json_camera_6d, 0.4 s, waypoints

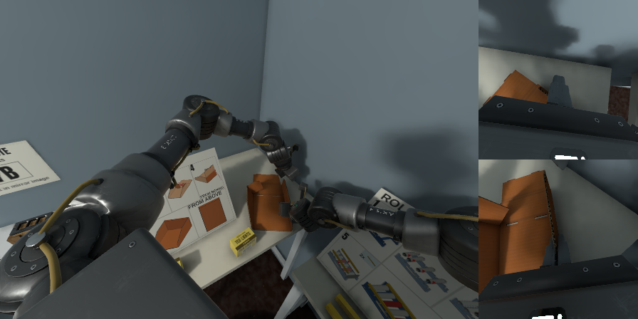R 203 195 697, 2 16 99, 100 3 -3, 2. L 239 83 752, 48 54 70, 42 56 -72, 0. Base. Head 38 38. Camera 606, 0 -79 -61
{"right": {"position": [0.203, 0.195, 0.697], "rotation": [0.038, -0.987, 0.156, 0.999, 0.034, -0.028], "gripper": 0.002}, "left": {"position": [0.239, 0.083, 0.752], "rotation": [0.773, -0.634, -0.043, 0.417, 0.558, -0.718], "gripper": 0.000}, "base": [0.000, 0.000, 0.000], "head": [0.656, 0.655]}

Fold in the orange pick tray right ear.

{"right": {"position": [0.203, 0.195, 0.699], "rotation": [0.038, -0.985, 0.166, 0.998, 0.031, -0.046], "gripper": 0.000}, "left": {"position": [0.198, 0.105, 0.784], "rotation": [0.770, -0.637, -0.044, 0.419, 0.556, -0.718], "gripper": 0.000}, "base": [0.000, 0.000, 0.001], "head": [0.656, 0.655]}
